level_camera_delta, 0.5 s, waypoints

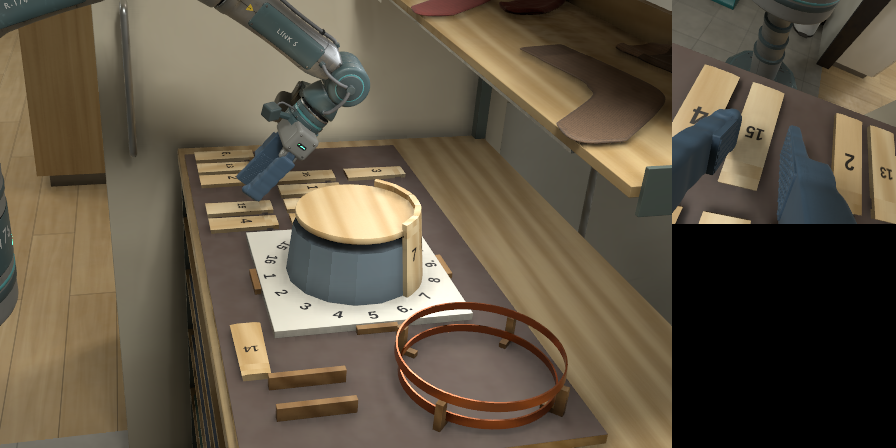R -127 637 1383, -66 75 -6, -22 -12 97, 39. Base. Camera 701, 2 46 89, 100 -5 0

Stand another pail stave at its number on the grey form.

R499530496486500494500 B500500500
